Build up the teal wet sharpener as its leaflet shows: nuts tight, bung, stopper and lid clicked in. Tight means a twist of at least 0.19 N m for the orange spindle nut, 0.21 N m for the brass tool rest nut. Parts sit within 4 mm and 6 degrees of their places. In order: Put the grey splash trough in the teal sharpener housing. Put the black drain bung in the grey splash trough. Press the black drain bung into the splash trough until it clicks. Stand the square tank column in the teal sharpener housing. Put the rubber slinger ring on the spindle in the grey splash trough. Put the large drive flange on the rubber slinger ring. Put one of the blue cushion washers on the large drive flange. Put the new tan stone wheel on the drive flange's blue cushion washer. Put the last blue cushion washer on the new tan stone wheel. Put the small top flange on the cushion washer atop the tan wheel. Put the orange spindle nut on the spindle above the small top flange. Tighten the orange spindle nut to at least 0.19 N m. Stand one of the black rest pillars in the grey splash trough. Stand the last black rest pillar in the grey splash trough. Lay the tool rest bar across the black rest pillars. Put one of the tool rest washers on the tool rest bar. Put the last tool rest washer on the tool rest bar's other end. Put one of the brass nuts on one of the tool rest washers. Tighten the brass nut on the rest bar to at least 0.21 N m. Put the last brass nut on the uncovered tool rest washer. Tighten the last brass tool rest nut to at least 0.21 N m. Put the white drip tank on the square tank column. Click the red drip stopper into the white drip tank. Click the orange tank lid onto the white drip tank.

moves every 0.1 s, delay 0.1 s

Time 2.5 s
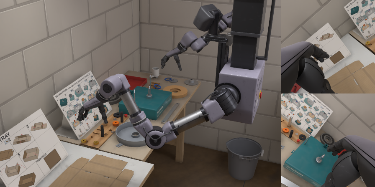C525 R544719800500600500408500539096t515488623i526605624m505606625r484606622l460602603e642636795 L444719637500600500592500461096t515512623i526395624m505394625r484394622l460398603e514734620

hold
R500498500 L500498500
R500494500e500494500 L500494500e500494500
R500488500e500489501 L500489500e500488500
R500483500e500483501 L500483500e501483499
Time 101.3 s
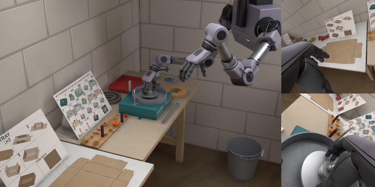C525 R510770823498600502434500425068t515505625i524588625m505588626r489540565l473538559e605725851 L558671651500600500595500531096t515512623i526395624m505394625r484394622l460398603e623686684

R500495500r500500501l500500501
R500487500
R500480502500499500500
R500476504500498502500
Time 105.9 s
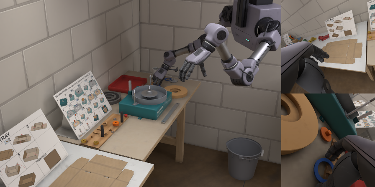C525 R526798906469594511452495412061t515508625i524583625m505585625r489540566l473538560e613708901 L558671651500600500595500531096t515512623i526395624m505394625r484394622l460398603e623686684

Rt500504500m500495500
Rt500504500
Rt500502500m500499500r500500499l500500499
R501500501i500498500r500500498l500500498
R501497501t500502500m500499500r500500497
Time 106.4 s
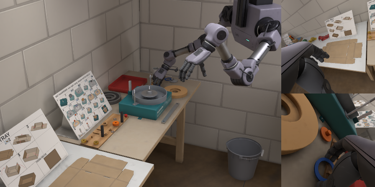C525 R526798906469595511452495412055t515511625i524580625m505583625r489540565l473538559e613708901 L558671651500600500595500531096t515512623i526395624m505394625r484394622l460398603e623686684

R501492500m500498500l500500498
R501489499i500498500
R501487499500500499500
R499480495499502498500t501503500i500497500
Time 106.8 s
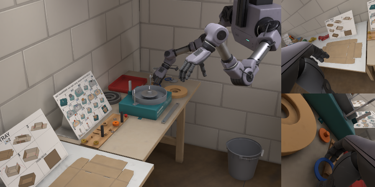C525 R526795906470595512452495412054t515511625i523580625m505581625r489540563l473538557e616706905 L558671651500600500595500531096t515512623i526395624m505394625r484394622l460398603e623685684

R496471490498503497500
R491464483497503497500m500499500
R486458477497503497500
R483456473497504496500
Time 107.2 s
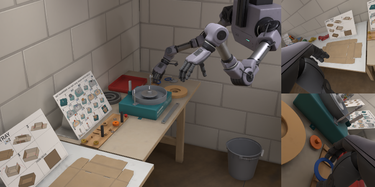C525 R524782901474596510448495415054t515512625i523580625m505581625r489540563l473538557e620701911 L558671651500600500595500531096t515512623i526395624m505394625r484394622l460398603e623685684

R483457470497504496500
R483460469497504497500
R483461467497505497500
R483462464497505497500
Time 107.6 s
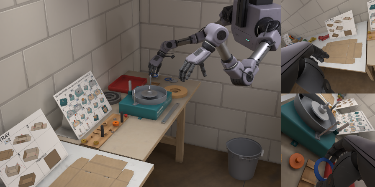C525 R517764888480598508443495418054t515512625i523580625m505580625r489540563l473538557e617699911 L558671651500600500595500531096t515512623i526395624m505394625r484394622l460398603e623686684

R484465462497505497500
R486469458497506497500
R488474454497506497500
R491481450497506497500
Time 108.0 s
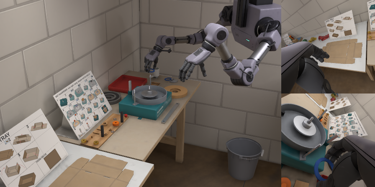C525 R511749871485599505436494423054t515512625i523580625m505580625r489540563l473538557e611706902 L558671651500600500595500531096t515512623i526395624m505394625r484394622l460398603e623686684

R493488447498505496500
R496495445498505496500
R497499445498506496500
R498503446498506496500
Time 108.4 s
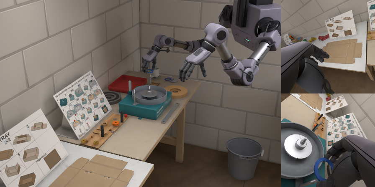C525 R509745849491600503430495429054t515512625i523580625m505580625r489540563l473538557e606719878 L558671651500600500595500531096t515512623i526395624m505394625r484394622l460398603e623686684

R498507448498506496500
R499514453498507496500t499503500
R500520462499507496500
R501523477500505496500
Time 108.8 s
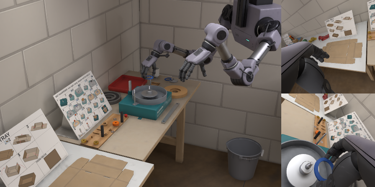C525 R509749828497600500423498437053t515512625i523580625m505580625r489540563l473538557e604724854 L558671651500600500595500531096t515512623i526395624m505394625r484394622l460398603e623686684

R500523491500503498500
R499522499
R500521500
R500518500
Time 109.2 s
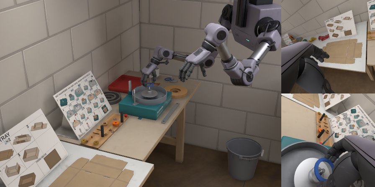C525 R509759824500600500420500440053t514512625i523580625m505580625r489540563l473538557e606725850 L558671651500600500595500531096t515512623i526395624m505394625r484394622l460398603e623686684

R500516500
R501510500
hold
Rt502503500
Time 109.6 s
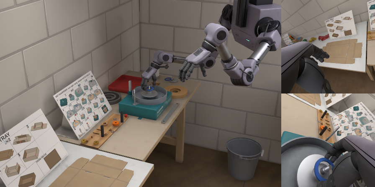C525 R510764823500600500420500440053t514512625i523580625m505580625r489540563l473538557e607726850 L558671651500600500595500531096t515512623i526395624m505394625r484394622l460398603e623686684

hold
hold
R500501500500500501500
R500502500501500502500
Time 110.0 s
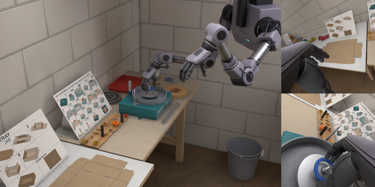C525 R510764823500600500420500440054t515511625i523580625m505580625r489540563l473538557e607726850 L558671651500600500595500531096t515512623i526395624m505394625r484394622l460398603e623686684

R500503500501500502500
R500504500501500502500
R500505501
R501506500t499503500
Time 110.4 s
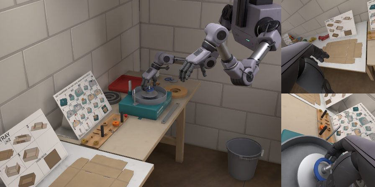C525 R509766824497600502420498440054t516511625i523580625m505580625r489540563l473538557e608726849 L558671651500600500595500531096t515512623i526395624m505394625r484394622l460398603e623686684

R500506500
R500506500
R500506500
R500506500
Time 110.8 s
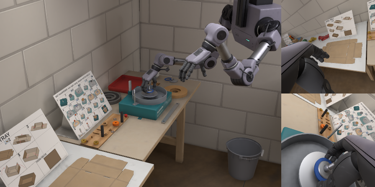C525 R509768824497600502420498440053t514512625i523580625m505580625r489540563l473538557e609726849 L558671651500600500595500531096t515512623i526395624m505394625r484394622l460398603e623686684

R500504500
hold
R500500500
hold
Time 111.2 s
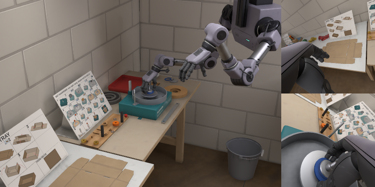C525 R510770824497600502420498440053t514512625i523580625m505580625r489540563l473538557e609727849 L558671651500600500595500531096t515512623i526395624m505394625r484394622l460398603e623686684

Rt501502500i500498500
Rt500501500i500499500
Rt500499500i500501500
Rm500501500
Rt500499500i500501500m500502500
Rt500499500i500502500
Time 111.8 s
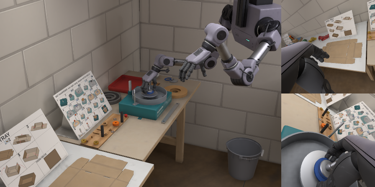C525 R510770824497600502420498440056t514510625i524581626m505581625r489540563l473538557e609727849 L558671651500600500595500531096t515512623i526395624m505394625r484394622l460398603e623686684

Rt500497500i500503500m500504500
Ri500504500r500500501l500500501
Rt500499500m500503500r500500502
Rl500500502
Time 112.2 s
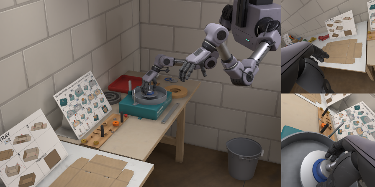C525 R510770824497600502420498440062t514508625i524585626m505585625r489540564l473538558e609727849 L558671651500600500595500531096t515512623i526395624m505394625r484394622l460398603e623686684

R500499500r500500502
R500492500t501500500
R500484500500501500500l500500501
R500477502499505499500
R501473505498509498500
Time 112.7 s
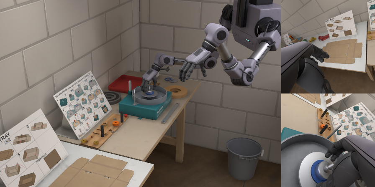C525 R510765824497600501419498441062t515508625i524585626m505585625r489540566l473538559e609726849 L558671651500600500595500531096t515512623i526395624m505394625r484394622l460398603e623686684

R506470512498513498500
R512470519498516497500
R520479527498517495500
R525488534499517495500
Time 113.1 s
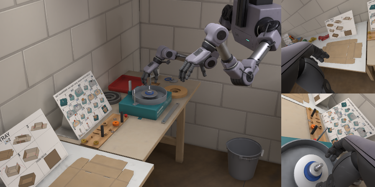C525 R513753829500600498409500458062t515508625i524585626m505585625r489540566l473538560e612727855 L558671651500600500595500531096t515512623i526395624m505394625r484394622l460398603e623685683

R530498539500517494500
R530505540500517494500
R528511541501517495500
R526517541501516495500
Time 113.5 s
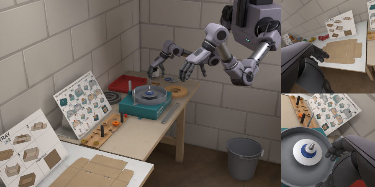C525 R526753846508600497402507483062t515508625i524585626m505585625r489540566l473538560e622727873 L558671651500600500595500531096t515512623i526395624m505394625r484394622l460398603e623685683

R523522540501516495500
R520525540501516496500
R516529539501516496500
R514532539501515497500
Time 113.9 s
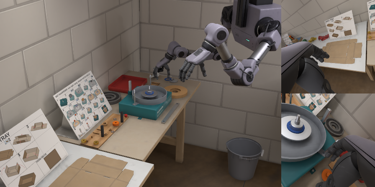C525 R535762864513599496401514507062t515508625i524585626m505585625r489540566l473538560e632722888 L558671651500600500595500531096t515512623i526395624m505394625r484394622l460398603e623685683

R512534539501514497500
R512534538501514498500
R510532535501513499500
R508528530501511499500
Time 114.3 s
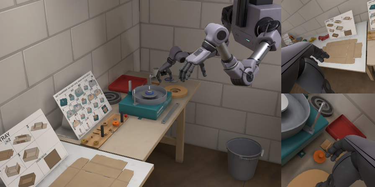C525 R540778882516598493406517530062t515508625i524585626m505585625r489540566l473538560e636718895 L558671651500600500595500531096t515512623i526395624m505394625r484394622l460398603e623685684

R506523523501509499500
R504515515501506500500
R502508507
hold
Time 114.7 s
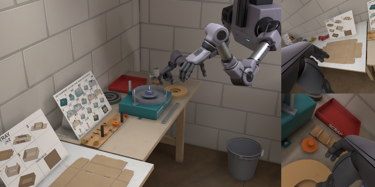C525 R542785889516598493410518539062t515508625i524585626m505585625r489540566l473538560e637718895 L558671651500600500595500531096t515512623i526395624m505394625r484394622l460398603e623686684

hold
hold
R500507500
R499515499
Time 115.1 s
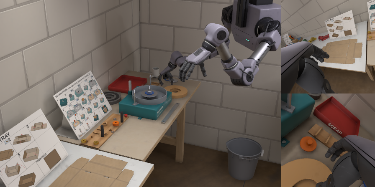C525 R542787889516598493409518538062t515508625i524585626m505585625r489540566l473538560e637718894 L558671651500600500595500531096t515512623i526395624m505394625r484394622l460398603e623686684

R500520499
R500520499
R500517500
R500514500
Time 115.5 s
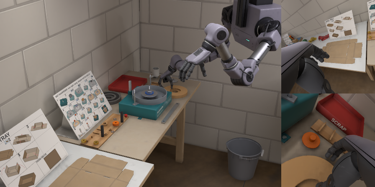C525 R542794889516598493409518538062t515508625i524585626m505585625r489540566l473538560e636721889 L558671651500600500595500531096t515512623i526395624m505394625r484394622l460398603e623686684

R500511500
R500507500
hold
R500502500
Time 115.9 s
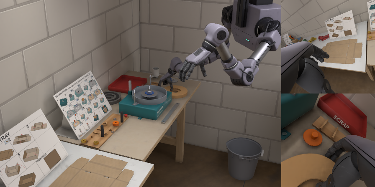C525 R542797889516599493409517538061t515508625i524583625m505585625r489540566l473538560e635722887 L558671651500600500595500531096t515512623i526395624m505394625r484394622l460398603e623685684

Ri500502500
R501502500500500499500
Ri500503500
Ri500499500m500499500
Rt500504500i500495500m500495500
hold
Rm500495500
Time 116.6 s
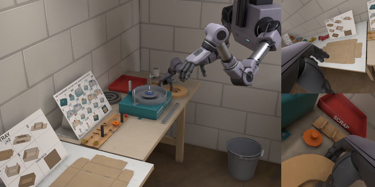C525 R541797889516598493409517538055t515511625i524581625m505581625r489540566l473538560e635723887 L558671651500600500595500531096t515512623i526395624m505394625r484394622l460398603e623686684

Rt500504500i500495500m500495500
Ri500495500m500495500
Rt500504500i500495500m500495500
Rt500504500i500495500m500495500
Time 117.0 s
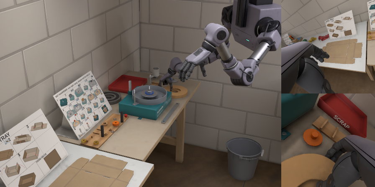C525 R542797889517598493409518538049t515512625i523576625m505576625r489540566l473538560e635722887 L558671651500600500595500531096t515512623i526395624m505394625r484394622l460398603e623686684

Rt500505500i500501500m500501500
Ri500501500m500501500
Rt500508499i500496499m500496499
Rt501522497i499487498m500488497r500500498l500500498
Rt502535491i498480496m500481494r500500497
Rt503539489i498480495m500481493l500500497
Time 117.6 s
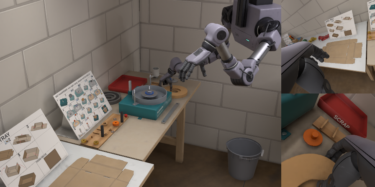C525 R542797889517598493409518538045t515514625i523574625m505574625r489540564l473538558e635722887 L558671651500600500595500531096t515512623i526395624m505394625r484394622l460398603e623686684

Rt504540488i498479495m500480493r500500497
Rr500500497l500500498
Rl500500498
Rr500500497l500500498
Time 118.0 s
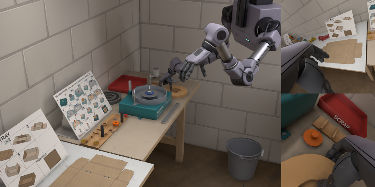C525 R542797889517598493409518538044t515514625i523574625m505573625r489540561l473538556e635722887 L558671651500600500595500531096t515512623i526395624m505394625r484394622l460398603e623686684

R501500500
R501495500r500501497l500501498
R501490500
R500484500
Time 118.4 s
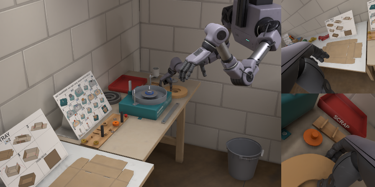C525 R542796888516598493409518538044t515515625i523574626m505574625r488541557l473538553e636722888 L558671651500600500595500531096t515512623i526395624m505394625r484394622l460398603e623686684

R499482501i498478494r500501499l500501498
R498483501
R498487500
R498487500r500501499l500501499
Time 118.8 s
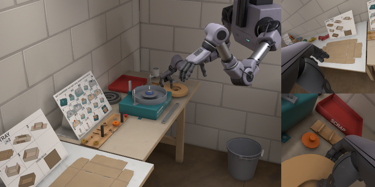C525 R542791888515599494409516538045t515514625i523574625m505573625r488542557l472539551e637721891 L558671651500600500595500531096t515512623i526395624m505394625r484394622l460398603e623685684

hold
hold
hold
R498497500499500497500
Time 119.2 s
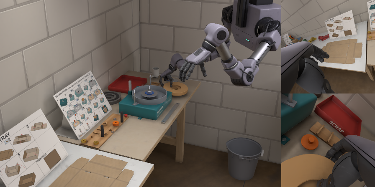C525 R542790888515599494409516539045t515514625i523574625m505573625r488543556l472540551e637720892 L558671651500600500595500531096t515512623i526395624m505394625r484394622l460398603e623685684

hold
R498494500498501497500
R499489499498501496500
R498482498498502496500
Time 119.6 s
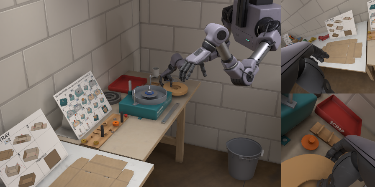C525 R542788888516598493410518539045t515514625i523574625m505573625r488543556l472540551e637720892 L558671651500600500595500531096t515512623i526395624m505394625r484394622l460398603e623685684

R496475497499503497500
R494469496498503497500
R494466494498504497500
R493463491498505497500
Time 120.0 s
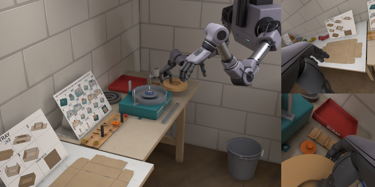C525 R541777886517598491412519543045t515514625i523574625m505573625r488543556l472540551e635717896 L558671651500600500595500531096t515512623i526395624m505394625r484394622l460398603e623685684

R492463487499506497500
R490465484499507497500
R489466481499508498500
R488467480499508498500
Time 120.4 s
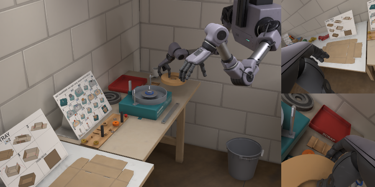C525 R537764879516598490417519552045t515514625i523574625m505573625r488543556l472540551e630719893 L558671651500600500595500531096t515512623i526395624m505394625r484394622l460398603e623686684

R487468478499508498500
R486470477499508498500
R486473476498509498500
R484475474498509498500
